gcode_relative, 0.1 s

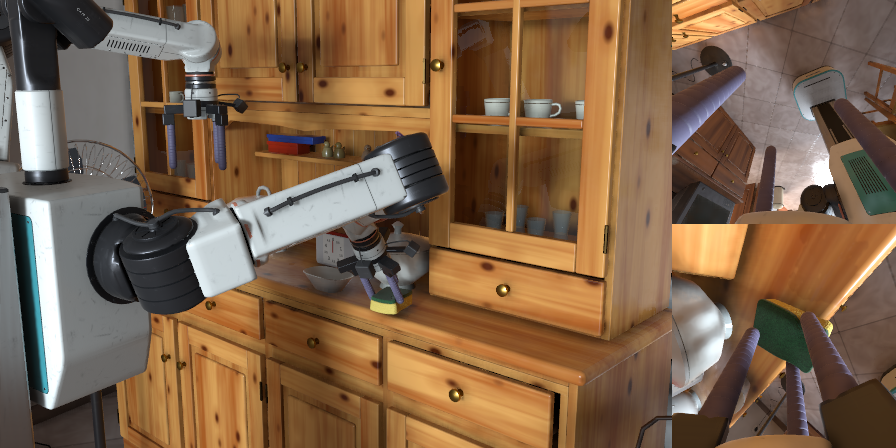R 765 -142 48, 54 0 -84, -30 -94 -19, 58. L 540 183 339, 0 0 -100, -17 -99 0, 116. Camera -558 -1005 536, 78 59 -21, 60 -80 -2

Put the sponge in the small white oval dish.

T1 G91 G1 X-0.1 Y12.9 Z6.1 A-0.7 B-0.1 C3.2 S56.7
T2 G91 G1 X-0.2 Y0.3 Z0.1
